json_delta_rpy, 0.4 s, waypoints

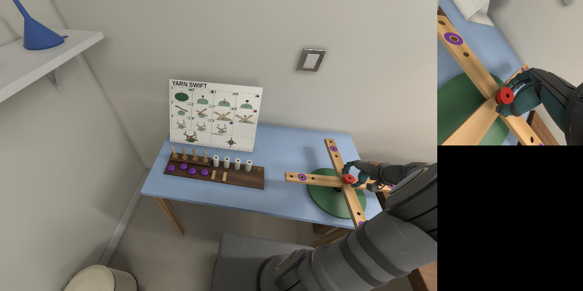R 414 -245 115, 0 0 -100, 97 23 0, 41, tips 13 13 105, 18 66 105, 4 66 105. Base. Camera 15 171 682, 64 11 -76, 17 -99 0

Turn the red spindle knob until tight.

{"arm": {"position": {"x": -0.9, "y": -0.8, "z": -0.9}, "rotation": {"roll": 0.0, "pitch": -0.2, "yaw": 58.5}, "thumb": {"thumb_x": -0.1, "thumb_y": 0.1, "thumb_z": 0.0}, "index": {"index_x": 0.3, "index_y": 0.5, "index_z": 0.0}, "middle": {"middle_x": 0.1, "middle_y": -1.3, "middle_z": 0.0}}, "base": {"forward": -0.1, "left": -0.1, "turn_left": 0.0}}
